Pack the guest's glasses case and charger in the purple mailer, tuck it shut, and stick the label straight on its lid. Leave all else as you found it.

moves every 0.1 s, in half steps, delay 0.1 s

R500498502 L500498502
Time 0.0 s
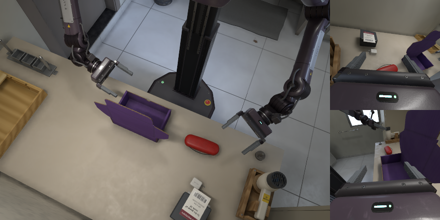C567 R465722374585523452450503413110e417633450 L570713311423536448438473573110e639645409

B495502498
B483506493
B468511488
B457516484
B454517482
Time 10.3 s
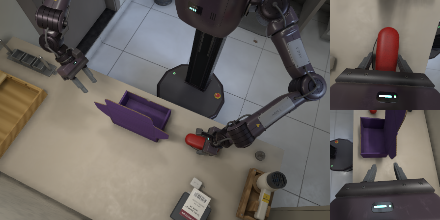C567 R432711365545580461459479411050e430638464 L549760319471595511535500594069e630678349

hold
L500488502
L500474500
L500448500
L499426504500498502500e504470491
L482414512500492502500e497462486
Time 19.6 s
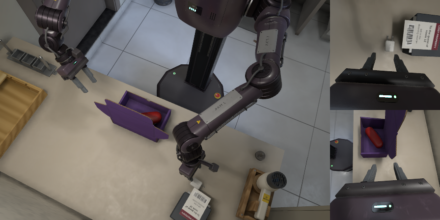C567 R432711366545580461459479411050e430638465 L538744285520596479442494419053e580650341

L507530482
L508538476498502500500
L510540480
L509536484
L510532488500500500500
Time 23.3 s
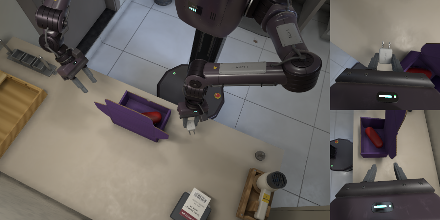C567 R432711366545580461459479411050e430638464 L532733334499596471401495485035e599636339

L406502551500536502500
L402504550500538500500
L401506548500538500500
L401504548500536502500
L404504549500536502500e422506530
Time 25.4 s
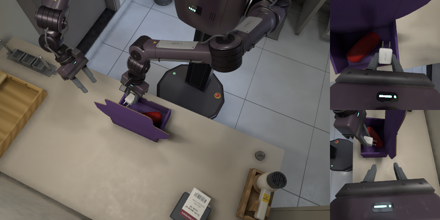C567 R432711366545580461459479411050e430638464 L470737365478596481421494561035e551641357

hold
L504508501
L504522501
L502542502
L502560502
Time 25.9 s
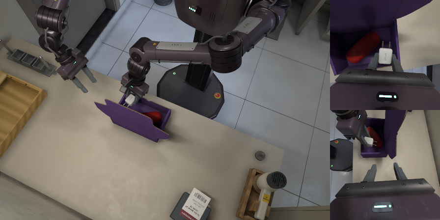C567 R432711366545580461459479411050e430638464 L470739364478596481421494561035e551642357

L502566502
L502564500
L504550499
L504536501500500500510
L502522502
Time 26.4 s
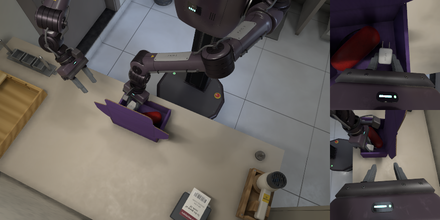C567 R432711365545580461459479411050e430638464 L470756364478596481421494561035e548652359

L502514502
hold
hold
hold
hold
hold
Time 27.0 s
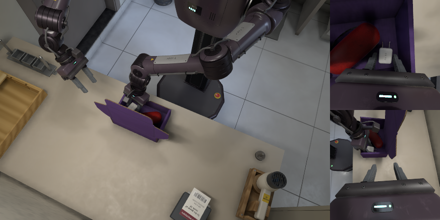C567 R432711366545580461459479411050e430638464 L470760364478596481421494561045e547655359

L504484501
R504498499 L508468500
R506496499502500500500 L513442502
R506496499 L516418501
R506496499502500500500 L524402497500504500500
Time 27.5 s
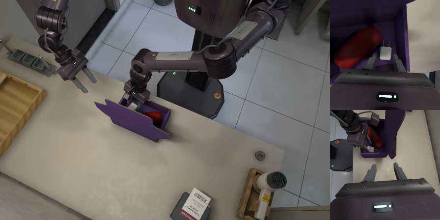C567 R432711365546580461459480411050e430638464 L472750365478596481421494561045e549651357

R506496497504500497500 L531398494500510500500
R507496495506500497500 L542408484500522498500
R509496494506500499497 L551424472499532496500
R509494494506500499500 L555444467499536496500
R509492492507500496500 L553456467499538496500
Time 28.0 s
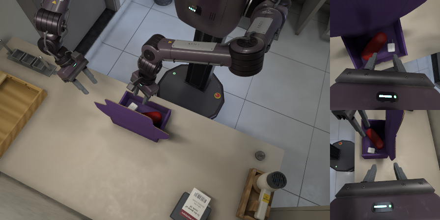C567 R434710364547581465459485410050e431637460 L482726360476596485434495575045e563634350

R509494492509500496500 L553464467499538496500
R509496492509500496500 L553466467499536496500
R508496490509500496500 L553466467499536496500
R509496486509500496500 L553466467499538494500
R507498482507500496497 L555466467499538494500
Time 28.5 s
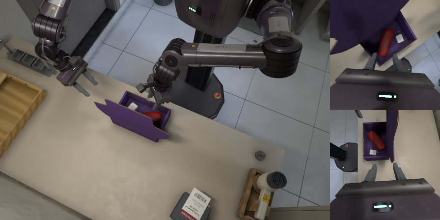C567 R435709361550582472458494409047e433635452 L496717351475597492464498593045e582627345

R505504483507500496500 L555466467499536496500e551476500
R503508483 L553466467499538496500e547476503
R500510482502500500500 L551466468499538496500e542480504
R497510486 L546470464499536496500e532484506
R496510489 L537474458499536496500
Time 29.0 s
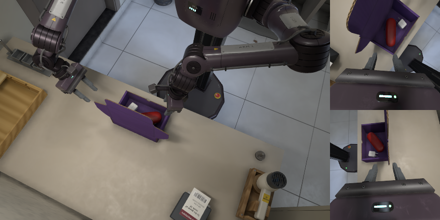C567 R435711355552582476459500409044e436635442 L510708341478597500499500600045e597620345

R496510491 L518482448499538496500
R498508492 L500492439499538496500
R499506494 L481502432499536496500
R499504496 L467508433499532496500
R500502498 L472506450497522496500
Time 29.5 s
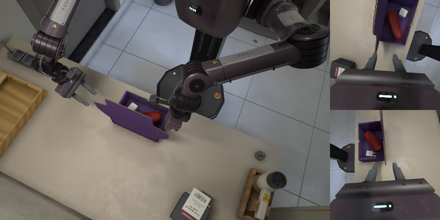C567 R434714353552582476458500409044e438637437 L510705325483598507533499594045e594618346

L484504471498514498500
L496500489
hold
hold
hold
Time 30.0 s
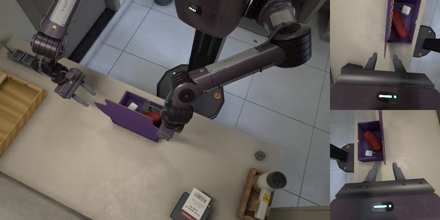C567 R434714352552582476458499409044e438637437 L506706319485599508542500591045e585618347

R502500502 L500500500
R502500502
R504502501 L502502502
R508504500 L503508504
R514512497500500500497 L501518504500500500497
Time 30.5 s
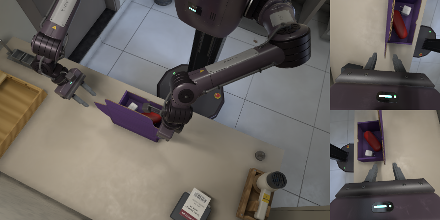C567 R434715352552582476458500409044e438637437 L506707319485599507542500591045e584619347

R517520495 L499528504
R521526494 L497536505
R523528493 L497536505
R521528494500500500487 L497536505500500500486
R522526496 L497532505
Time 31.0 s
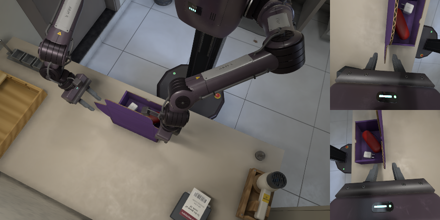C567 R438721350552582476459500409034e438641436 L505716319485599508542499591036e583623346

R518522497500502500497 L499528504500500500496
R514514497 L500520502
R508506498 L500512502
R506502501
hold
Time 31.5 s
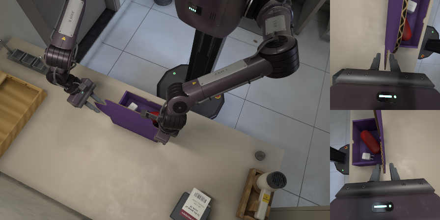C567 R441726349552582476458500409026e438644435 L504722320485599508542499591026e581627345

hold
R503498504500500500474 L504498501498500502474
hold
L502498502500500500500
hold
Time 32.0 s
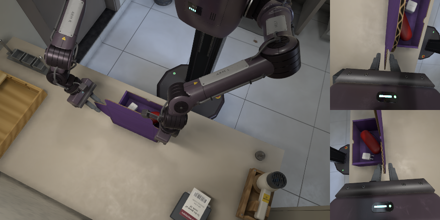C567 R441726349552582476458500409012e438644435 L504722320484598507542500591026e582627344

R502498502
hold
hold
hold
L504498501500498500500
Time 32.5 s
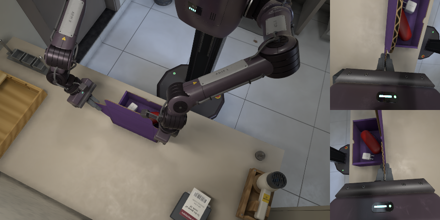C567 R441726349553582476458500409002e438644435 L504722320484598508542500591002e581627345

R503498504500506502500 L505498503500494500500
R505498505500512502500 L505498503500488500500
R506498509498518500500 L505498507500482500500
R506498511498524500500 L506498509500476500500
R509498513500530500500 L504498511500470500500
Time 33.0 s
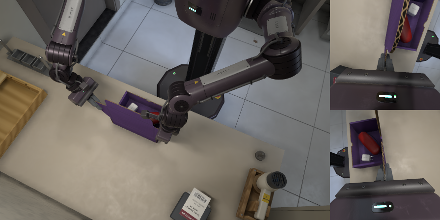C567 R442726350549582470449500414002e435645440 L504722320484599505532500595002e583627344

R509498513500534500500 L504498511500466500500
R511500512500536500500 L504500511502464500500
R512498510500536500500 L504498509502462500500
R512498510500536500500 L504498509500462500500
R512498508500536500500 L502498510500464500500
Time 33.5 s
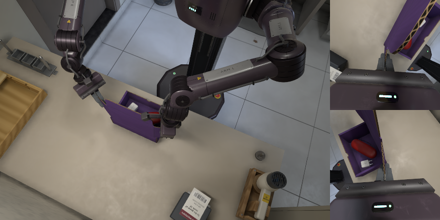C567 R444726352537582456424500435002e430649455 L505721323483599500499500600002e586629343

R514498508500538500500 L502498512500464500500
R514498508500538500500 L502500512500462500500
R514498508498536500500 L500500510500462500500e488502502
R515498505498536500500 L500500510502464500500
R515498505500536500500 L500498510502464500500
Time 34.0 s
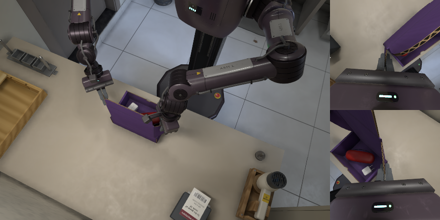C567 R447726354519582446406500466002e429652465 L504722326484598494465500594002e586630342

R515498503500536500500 L500500510502462500500
R515498503500536500500 L498500509500462500500
R515498503498536500500 L498500509500464500500
R516498501498536500500 L498500509500464500500
R516498501496536501500e502498477 L500500510498464500500
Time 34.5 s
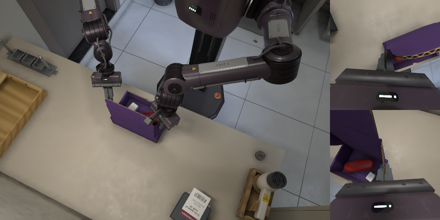C567 R450726355500582442400500500002e429653466 L503722328486598488436500576002e583631343

R516500501494534501500 L498500513496464503500
R517500503492532502500 L501502514494466503500
R517502505491532504500 L499502515493466505500
R516506507485530505500 L501504516489470508500
R516508509481526506500 L504506520484474511500
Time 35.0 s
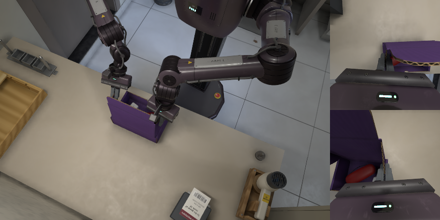C567 R454727355480577440405499531002e429654460 L502722331488597478414501551002e581633343

R514510511475520507500 L506510521480480512500
R514512511473514509500 L508512521476486513500
R513514514473508509500 L508512521476492513500
R511514512475502509500 L508512519478496511500
R508514511479500508500e500496498 L507512517480498510500
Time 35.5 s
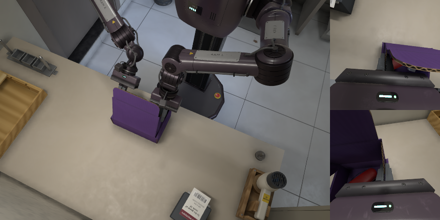C567 R458730358465559428411501545003e429659463 L503725336481588456408499539002e580634343

R508514509481500508500 L509512515482500510500
R508514509482500510500 L508512511481500508500e477504507
R506516509482498510500e510508439 L508514511479500508500e469504510
R506516509480498510500e518526433 L509514513480500510500
R506518511478500512500e525554438 L509516515478500511500
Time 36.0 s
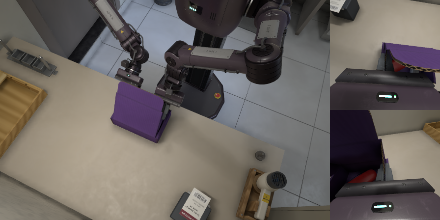C567 R458734361461541418410502544003e430659455 L504729340473576440408499539002e574635344

R506518509478500511500e526570456 L509516513478498511500e445510523
R505516507480500510500e524566475 L508514511480498510500e445504529
R504512507485500507500e518552490 L505510507485500507514e456504525
R503506506491500504500e511534502 L505506505491500504500e471500518
R502502502496502503500
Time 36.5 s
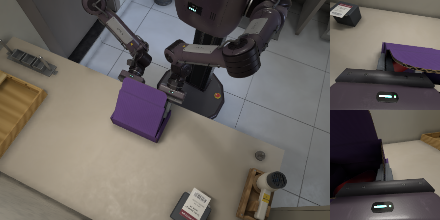C567 R459738363458522412410503544003e437674445 L505733343467561428408498540002e560638351

hold
R506500499
R504500499500498500500
hold
hold
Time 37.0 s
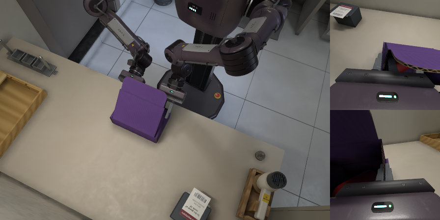C567 R459738363457520412410502544002e437676445 L506733342467561428408498540016e559637352

hold
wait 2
L502500502
hold
hold
L506492511e485482515
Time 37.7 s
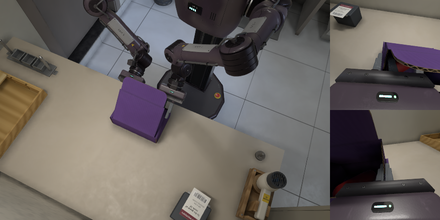C567 R459738363457520412410502544002e437676445 L506733343468561428408498540016e559638352

L511482524e473462530
L518464541e465444548
L532454551500502500503e467426561
L556462528499514496500e501414545
L574476494500524492508e553424498
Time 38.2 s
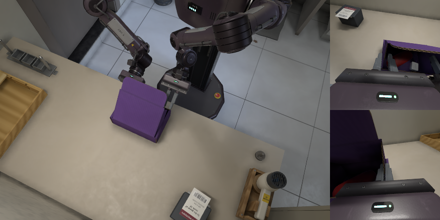C567 R459738363457520412410502544002e437676445 L511725352466561428409498542016e551625362

L562480476504530489500e607444453
L539478472504534487514e648458434
L515472473504534487500e664470443
L500466478502534487508e664480462
L494462479502536487500e653492480
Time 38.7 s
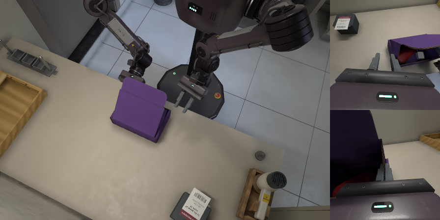C567 R459738363457520412410502544002e437676445 L522719345454567442425506566037e581610353

L492464479502536489507e638506489
L491464477502536489500e620516497
L491464477502536487504e598524501
L490466480502536487500e576526501
L487468484502536487505e553524500
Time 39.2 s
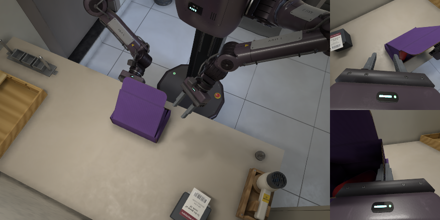C567 R459738363457520412410502544002e437676445 L520709338445574460452512587049e615612351

L484474489502536487500e528520497
L478478494504534487504e509518492
L472482501504534489500e489514488
L465486509502534489504e475510485
L458490514502534487500e458510482
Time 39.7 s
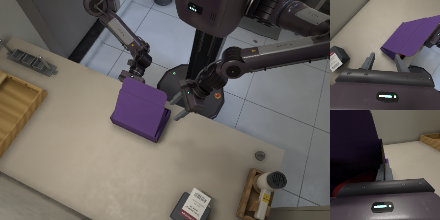C567 R459738363457520412410502544002e437676445 L513703336444581481485513598062e622617350

L453496521502534487500e446508482
L450498526502534489500
L448498526502534489500
L448498526502534489500
L450500528502534487500
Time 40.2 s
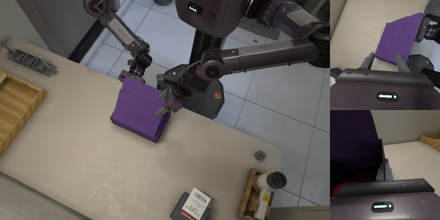C567 R459738363457520412410502544002e437676445 L500702342450587500519511598062e608617346

L451504532502532489500
L454510537502528491500
L468520543501516496500
L485530546498506498500
L500536541496500501500
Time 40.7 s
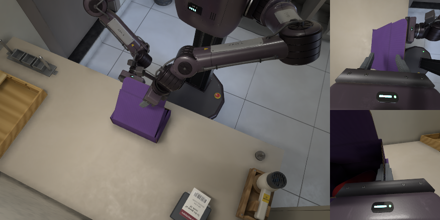C567 R459738363457520412410502544002e437676445 L488706352459591512542507591062e590617347

L510538533494500503500
L512546522495500505500
L508554511494500503500
L504556497493500504500e480522494
L497552486493500504500
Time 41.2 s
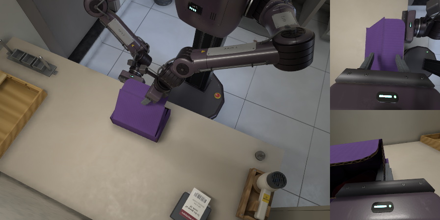C567 R459738363457519412410503544002e438677445 L489718358457590508542512590062e587621346

L494540481494498503500
L494528481494498501500
L500512490496500501500
R504498501 L506494499500500500500
L507480505504498497500
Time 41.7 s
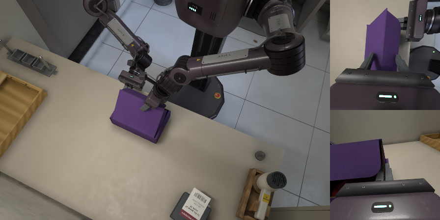C567 R459738362457521412410502544002e437676445 L487725355456590505542516589063e584624345

R505500503500500498514 L505474507506498497500
L503476504506500499500
L502484502504500499500
hold
hold
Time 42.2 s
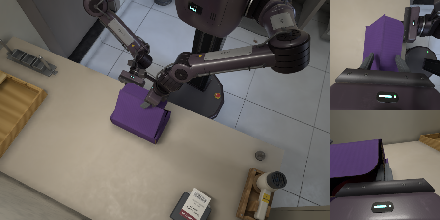C567 R459738362456521413411502545003e438676445 L488720356458590509542510590062e585622345

L502498500500500500500
R502496502498498500500
L502500500
hold
hold
hold
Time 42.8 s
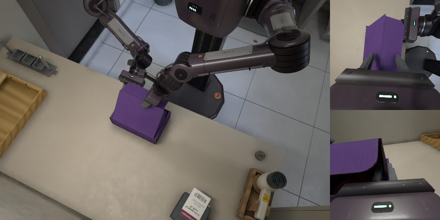C567 R459738363458520412410502544016e437676445 L488720356458590509542510590062e585622345

hold
R502498500
hold
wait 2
R509498513e497516525
R518494527e494534554
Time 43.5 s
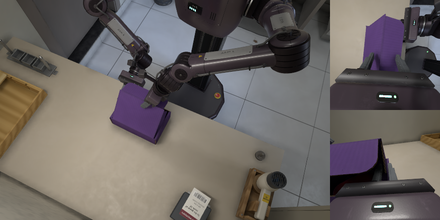C567 R459738363458520412410503544016e437676445 L488720356458590509542510590062e585622345

R528488551e498554594
R528482570502500500500e505556621
R495486576507500496500e492508634
R458492567513498491507e481454630
R433498542520494486500
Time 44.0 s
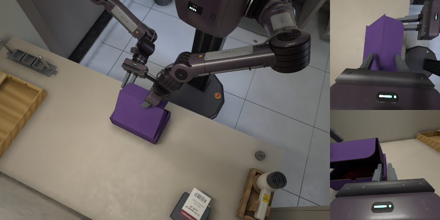C567 R461735378458525413410503544016e436686471 L488719356458590509542510590062e585622345

R428502518525494483511
R444502495527496482500
R465502476527494482516
R475500466527494482500
R481500463529496482500
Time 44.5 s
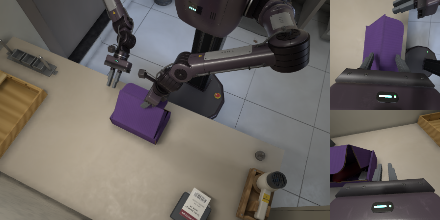C567 R446735378468550420409507541018e433664493 L488720356458590509542510590062e585622345

R482500459531496482512
R481500457531494482500
R481498455533494481506
R481498455533494481500
R483498454533494479505
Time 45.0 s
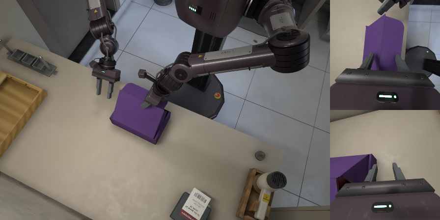C567 R440735366482575436409512539044e430660482 L488720356458590509542510590062e585622345

R483496456533496479500
R485494456533496481504
R489496453533494481500e514482385
R496498450533494481507
R508502447531494482500
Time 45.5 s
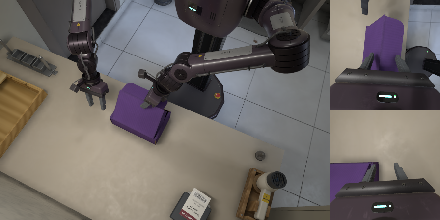C567 R435734352501592461410518539059e430658456 L488720356458590509542510590062e585622345

R532510445529496482507
R558516444524498485500
R581522445518498490505
R590528452513498493500
R591528456511498494503
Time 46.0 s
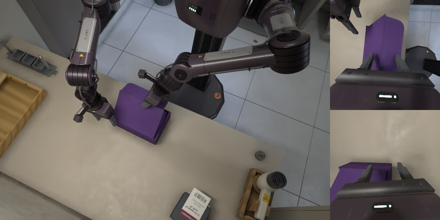C567 R449739337516597484411522540072e446656423 L488720356458590509542510590062e585622345

R586530463509498494500
R577528475506498497500
R556528497504500499500
R539526511 L500504502
R525522515 L498514500
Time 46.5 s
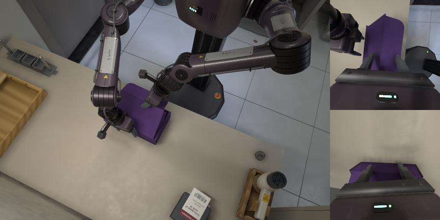C567 R468747330520598491411522541075e463661408 L489720356458590509542510590062e586622345

R515516515 L497524496
L496532493
R505502507 L496534491
L496534493
L499534496
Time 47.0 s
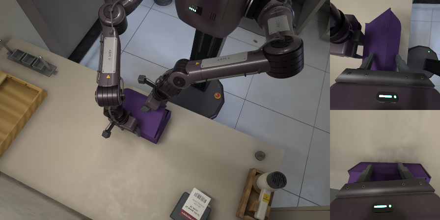C567 R471750331520597490412522541074e460663410 L488727354458590510542510590063e583626344

L502534500494500503500
L503534504491498504500
L505532507493498504500
L506530511494500501500
L506528511496500501500e486510501
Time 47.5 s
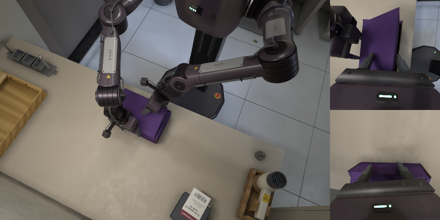C567 R471750331520597490412522541075e461663410 L488735355455589505541516590064e582630343

L506522509500500500516
L506518509509500494500
L506518509518500490500
L504520509524500489500
L504520509524500489500e495538493
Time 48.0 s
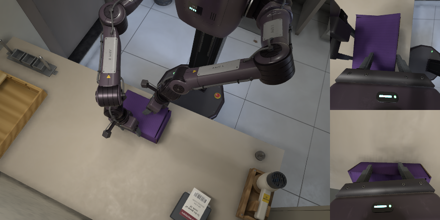C567 R471750331520597490412522541075e461663410 L489740357458590511542508590071e580633343

L503518506518500490500e496540493
L503518506513500493500e495532495
L503516504
L503514506
L503514506504500497500
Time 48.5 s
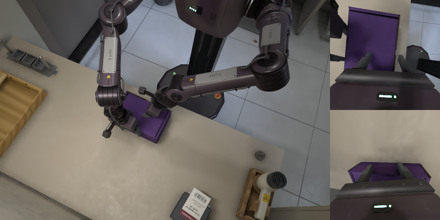C567 R471750331520597490412522541075e461663410 L489743358463590521542496591079e580639342

hold
hold
L507502503
L512488500504500497500
L526464487498500498497
R503494504 L540444474488498502493
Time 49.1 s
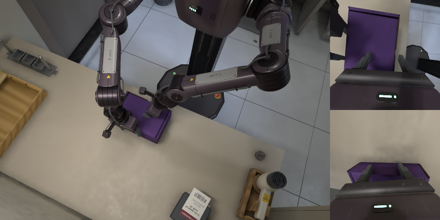C567 R471750331520597490412522541075e461663410 L490742357463591521542496591080e581639341

R503482504 L553454459476498503500
R500470500500498500500 L559476448468498504488
R495448495498496500500 L560486441464498505500e560490496
R493430495496492501494e501454494 L560486441464498505494e571508496
R491434504494480501500e489448504 L562486441464498505500e578522495
